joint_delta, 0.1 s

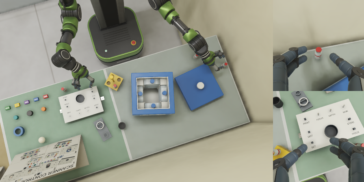R joints 17 3 115 41 -90 85, 570 -293 132, 50 -13 -86, -23 -97 1, 50, tips 0 -34 146, 12 33 146, -12 33 147. L joints 22 17 78 -9 -29 122, 664 556 91, 27 80 -54, 95 -32 0, 50, tips 0 34 145, 12 -33 147, -12 -33 147. Torso joints 607. Base. Camera 858 -70 1350, -14 5 -99, 30 96 1

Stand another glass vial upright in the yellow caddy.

R648381541586580277501t500500500i500501500m500500500 L500501498498501501501t500500500i500499500m500500500 B500500500
